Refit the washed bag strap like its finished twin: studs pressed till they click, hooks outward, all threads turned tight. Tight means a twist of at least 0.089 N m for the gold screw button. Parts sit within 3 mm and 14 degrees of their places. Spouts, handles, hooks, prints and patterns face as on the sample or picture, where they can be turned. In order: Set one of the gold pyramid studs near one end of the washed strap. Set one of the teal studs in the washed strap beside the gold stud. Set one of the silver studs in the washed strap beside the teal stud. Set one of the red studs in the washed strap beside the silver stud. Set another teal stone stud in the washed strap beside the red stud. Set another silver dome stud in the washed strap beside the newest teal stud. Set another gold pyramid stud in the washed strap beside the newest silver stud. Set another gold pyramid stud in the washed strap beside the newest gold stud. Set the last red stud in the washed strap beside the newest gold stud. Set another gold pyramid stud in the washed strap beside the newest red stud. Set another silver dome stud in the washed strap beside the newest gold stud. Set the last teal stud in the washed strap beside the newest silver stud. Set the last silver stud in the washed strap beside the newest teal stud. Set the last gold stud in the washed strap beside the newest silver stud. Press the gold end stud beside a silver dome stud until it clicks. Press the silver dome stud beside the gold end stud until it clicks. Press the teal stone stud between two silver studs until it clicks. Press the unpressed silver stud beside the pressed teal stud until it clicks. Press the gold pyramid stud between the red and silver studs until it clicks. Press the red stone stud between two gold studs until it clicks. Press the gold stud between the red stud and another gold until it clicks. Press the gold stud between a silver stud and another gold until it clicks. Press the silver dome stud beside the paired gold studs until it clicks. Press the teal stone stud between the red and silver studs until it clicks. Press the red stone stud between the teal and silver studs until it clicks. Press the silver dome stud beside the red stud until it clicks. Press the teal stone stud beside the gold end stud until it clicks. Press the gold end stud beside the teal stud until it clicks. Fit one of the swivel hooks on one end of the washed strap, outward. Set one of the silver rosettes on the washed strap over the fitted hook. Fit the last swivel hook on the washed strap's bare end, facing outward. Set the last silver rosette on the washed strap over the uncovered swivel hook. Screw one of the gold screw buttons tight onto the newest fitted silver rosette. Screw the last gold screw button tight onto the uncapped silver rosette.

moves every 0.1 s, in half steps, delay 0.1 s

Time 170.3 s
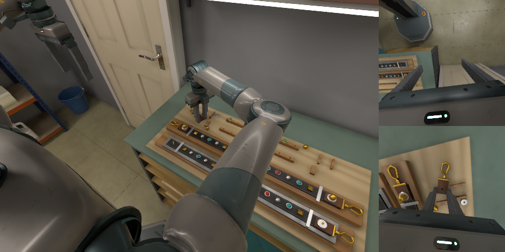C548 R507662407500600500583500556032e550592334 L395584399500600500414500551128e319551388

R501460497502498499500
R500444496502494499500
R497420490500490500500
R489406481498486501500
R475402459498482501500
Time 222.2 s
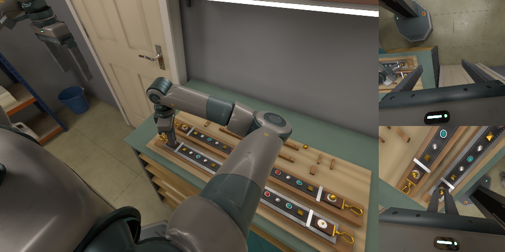C548 R476653368500600500494500400024e551599330 L395584399500600500414500551128e319550387

R501490497500420500500
R501482497500424500500
R505468497500452500500e506466506
R530458496500478500500e526452494
R561458494500490500500e553434475
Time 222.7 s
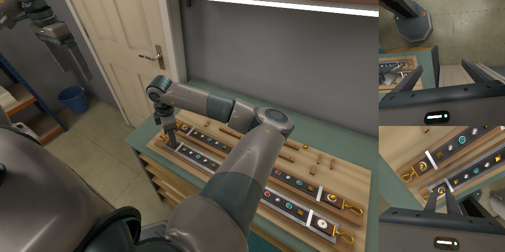C548 R476651368500600500530500405025e552596331 L395584399500600500414500551128e319550387

R600470492500490500500e579442448
R626482488500488500500e591460427
R642492488500486500503e591476415
R649496488500486500500
R651498487500486500500
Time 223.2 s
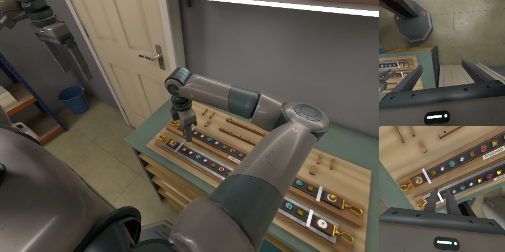C548 R498645366500600500539500408028e570585317 L395584399500600500414500551128e319551387

R652498489500486500500
R651498487500486500500
R652498489500486500500
R651500487500486500500
R651500487502484499500
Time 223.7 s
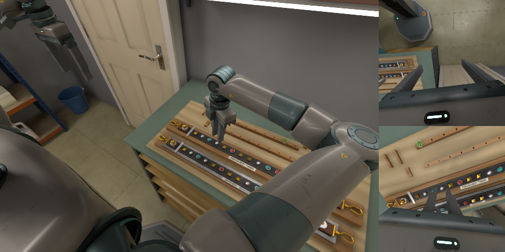C548 R529645365499600500548500412028e584583298 L395584399500600500414500551128e318551387

R651498487501484497500
R652498489501484497500
R652498489499486498500
R652498489500486500500e521488446
R651498487502486499500e518486452
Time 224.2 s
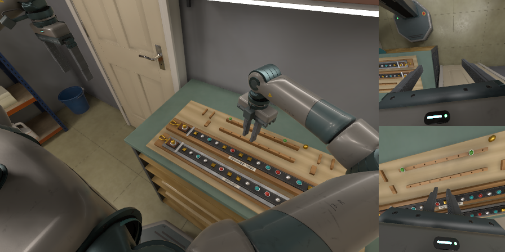C548 R559645363500600500557500418028e591582283 L395584399500600500414500551128e318551387

R651498487502486499500e515486459
R651498487501486497500
R650498490502484499500
R647498489502484499500
R640504489502484499500
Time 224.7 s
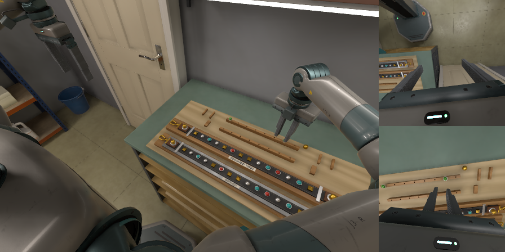C548 R590645362499600500565500424028e593579276 L395584399500600500414500551128e318551387

R621516488501486497500
R597530491501486497500
R561538494501486497500
R533538497501486497500
R513528499501488497500
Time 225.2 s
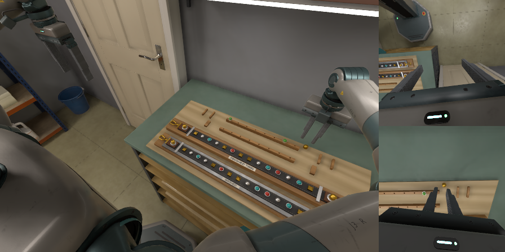C548 R611650360499600500573501432028e593581277 L396584399500600500414500551128e318551387

R503518498501490497500
hold
hold
R499500498500500500500
hold
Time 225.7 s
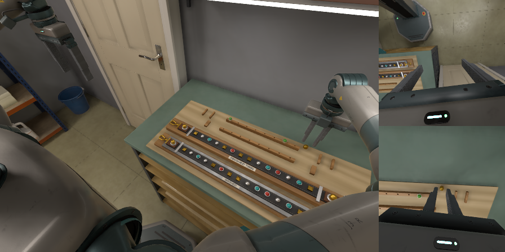C548 R612654360500600500576500435028e593582277 L396584399500600500414500551128e318551387

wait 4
R497496499
hold
hold
R499498498500460500500
R499498498500420500500
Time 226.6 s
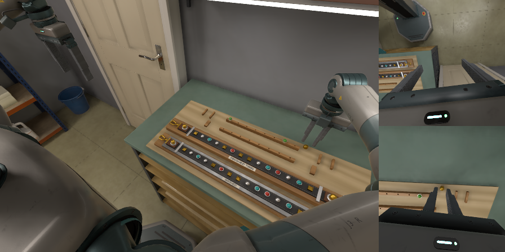C548 R612653360500600500576500435028e593582277 L396584399500600500414500551128e318551387

R499498498500388500500
R499498498500378500500
R499498498500376500500
R499500498500374500500
R499500498500374500500
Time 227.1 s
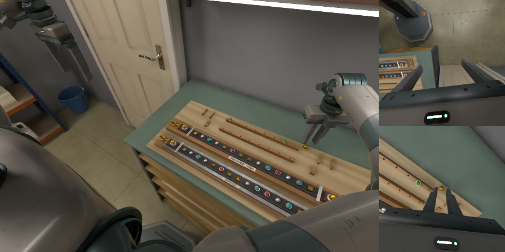C548 R612653361500600500600500507028e593582277 L396584399500600500414500551128e318551387

R499498498500372500500
R499498498500374500500
R498500497500380500500
R497514495500414500500
R496528493500450500500
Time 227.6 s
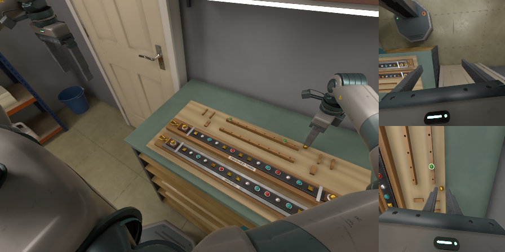C548 R612654360500600500559500581028e593582277 L396584399500600500414500551128e318551387

R496536493
R497536495
R498528497
R499520498
R499512498
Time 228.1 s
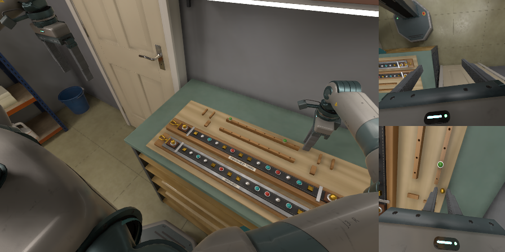C548 R611660360500600500547500588028e593584277 L396584399500600500414500551128e318551387

R499508498
hold
hold
hold
R499498498500500500472
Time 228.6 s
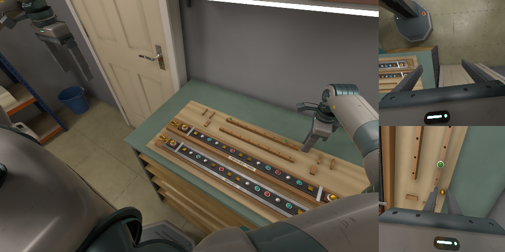C548 R611662360500600500547500588028e592585277 L396584399500600500414500551128e318551387

hold
hold
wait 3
R499490498
R499478498
R499458498500494500500e502476503
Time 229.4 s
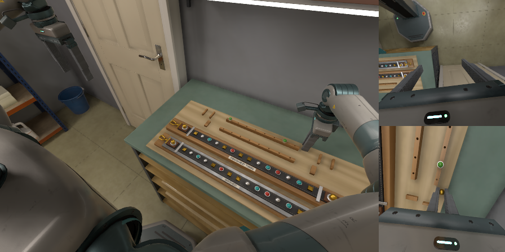C548 R611662360500600500547500588016e592585277 L396584399500600500414500551128e318551387

R499440494500488500500
R496420481500478500500
R488408461501470502500
R481420425501466502500
R470446392498464501500
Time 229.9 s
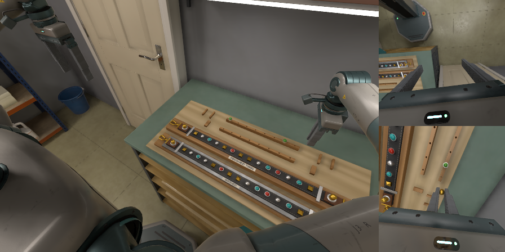C548 R610646355500600500533499594016e595577270 L395584399500600500414500551128e318551387

R466472369498464501500
R462488358498462501500
R461496353499462503500
R461500353499462503500
R460500354499462503500
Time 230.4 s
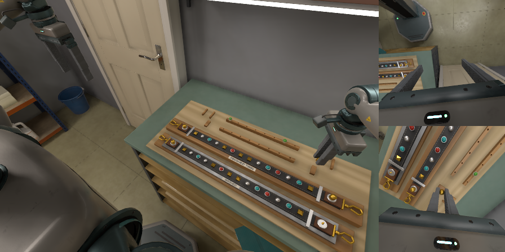C548 R604643331501600501510499599016e598576248 L396584399500600500414500551128e318551387

R460500354498462501500
R461500356498462501500
R462500362498462501500
R466500376498462501500
R470500395498462501500
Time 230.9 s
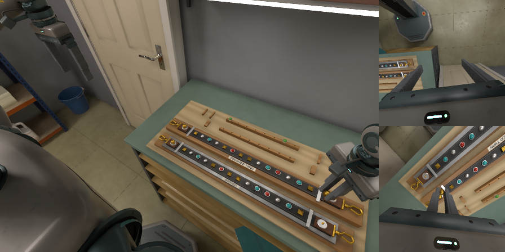C548 R597643302501600501484499599016e594574219 L396584399500600500414500551128e319551387

R478500420498462501500
R485502444498464501500
R489504467498470501500
R494504482498478501500
hold
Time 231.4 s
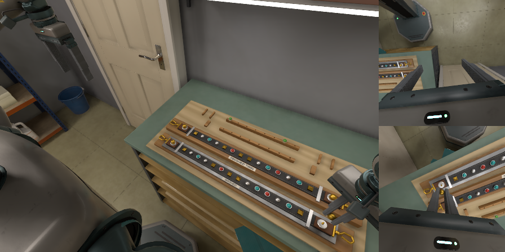C548 R593644288500600500459500591016e589572204 L396584399500600500414500551128e319551387

R498500497
hold
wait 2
R492512495502484499500
R488526491502470499500
R487532489502456499500
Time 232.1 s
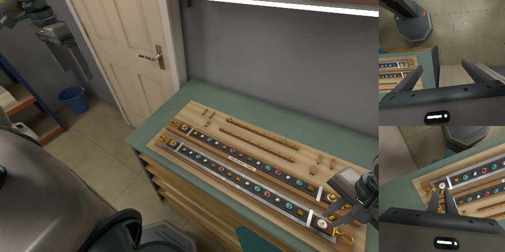C548 R593645288500600500453500588016e589572203 L396584399500600500414500551128e319551387

R491530493500456500500
R495522496500466500500
R497516499
R499514498
R499512498
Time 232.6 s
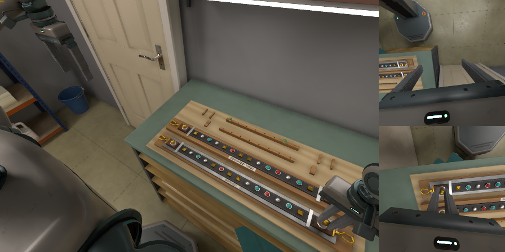C548 R591650287500600500434500575016e588573202 L396584399500600500414500551128e319551387

R499512498
R497510499
hold
hold
hold
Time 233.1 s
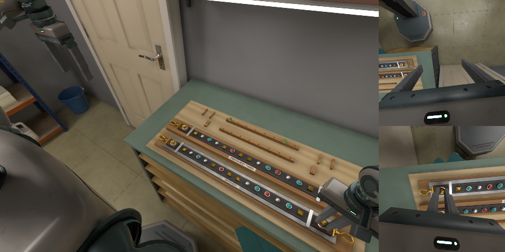C548 R591653287500600500433500575016e588573203 L396584399500600500414500551128e319551387

hold
R498500497500544500500
R498500497500590500500
R500500496500626500500
R500500496501638502500
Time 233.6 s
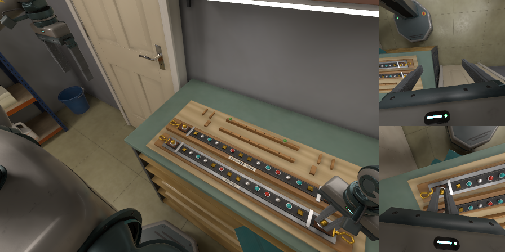C548 R591653287501600500465500594016e588573203 L396584399500600500414500551128e319551387

R500500496501642502500
R500500496501644502500
R500500496500644500500
R499500494500644500500
R499500494500644500500
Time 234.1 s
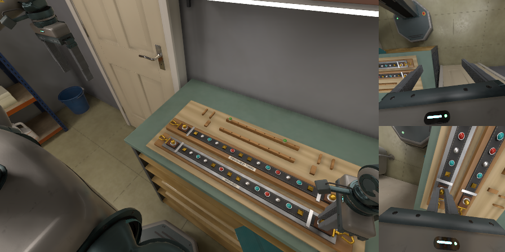C548 R591653288500600500551500586016e589574203 L396584399500600500414500551128e319551387

R499500494500646500500
R498500492500646500500
R498500492500644500500
R498500492500644500500
R498500492500644500500e503496501
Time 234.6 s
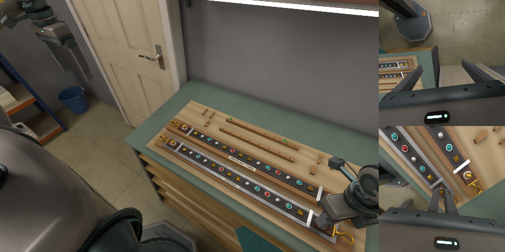C548 R592653288500600500600500494016e589574203 L396584399500600500414500551128e319551387

R498500492498644501500e503496501
R495500491498644501500e503496501
R495500491498644501500e503500501
R495500491499644503500e503500501
R495500491501644502500e503500501
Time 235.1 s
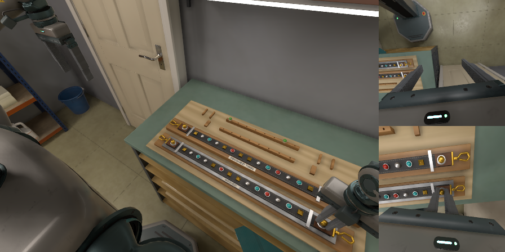C548 R592653288501600500557500418016e589573203 L396584399500600500414500551128e318550387

R494500494501644502500e503500501
R494500494501644502500e501500502
R494500494501644502500
R494500494501644502500
R494500494501638502500
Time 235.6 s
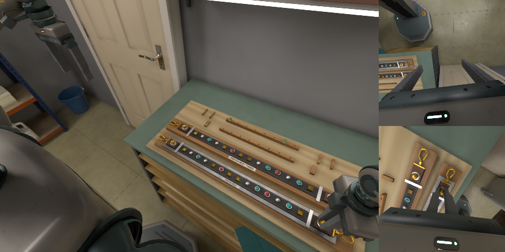C548 R592653287501600500452500412016e588573203 L396584399500600500414500551128e318551387

R495500496501600502500
hold
R495500496501522502500
hold
hold
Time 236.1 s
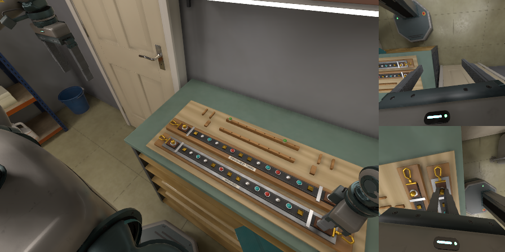C548 R592653287500600500420501440016e588573203 L396584399500600500414500551128e318551387

hold
R495500496498454501510
R495500496498408501507
R496498498500370500500
R497496499500358500500
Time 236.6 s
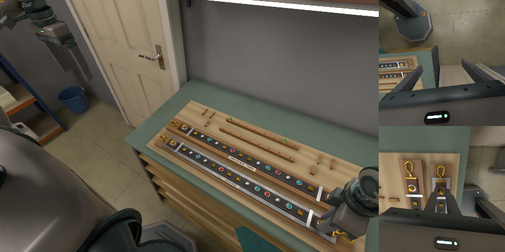C548 R591653287500600500439500420023e588573203 L396584399500600500414500551128e318551387

R500496500500354500500
R500496500500352500500
R499498498500356500500
R499498498500360500500
R499498498500362500500
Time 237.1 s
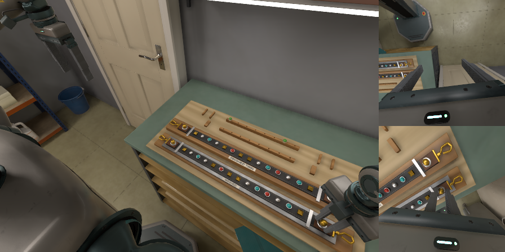C548 R591653287500600500536500407023e588573203 L396584399500600500414500551128e319551387

R499498498500364500500
R497498499500364500500
R497498499500364500500
R499498498500364500500
R499498498500366500500
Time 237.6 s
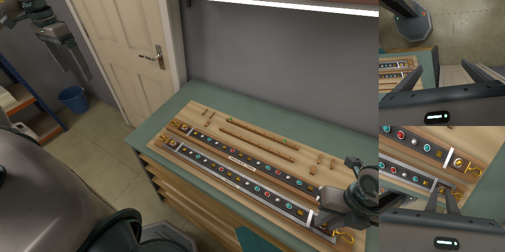C548 R591653287500600500597500475023e589573203 L396584399500600500414500551128e319551387

R499498498500366500500
R499498498501366502500
R499498498501364502500
R499498498500364500500
R499498498500364500500
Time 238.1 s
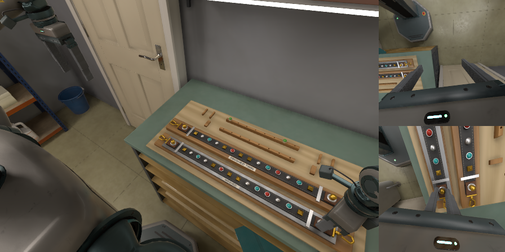C548 R591653287500600500577500564023e588573202 L396584399500600500414500551128e319551387

R497500499500366500500
R497500499500366500500
R498498501500366500500
R500498500500364500500e502494503 Le503500501
R499498498500364500500
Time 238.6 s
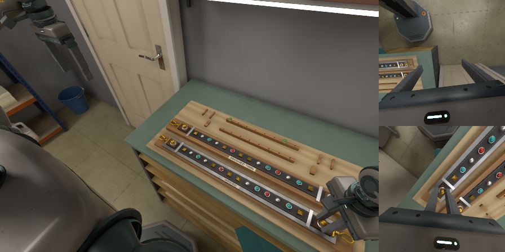C548 R591653287500600500493500600023e588574202 L396584399500600500414500551128e319551387

R499498498500364500500
R498498497500364500500
R499498498500366500500
R499498498500380500500
R499498498500454500500
